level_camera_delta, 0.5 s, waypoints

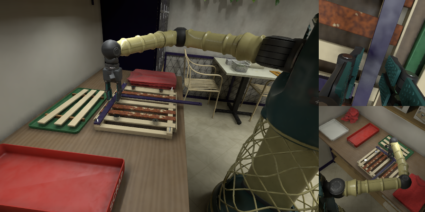R -203 398 787, 0 100 1, -100 0 8, 36. Base. Camera 457, 4 49 87, 100 -8 0

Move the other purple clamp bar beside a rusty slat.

R500505500500500500480 B500500500
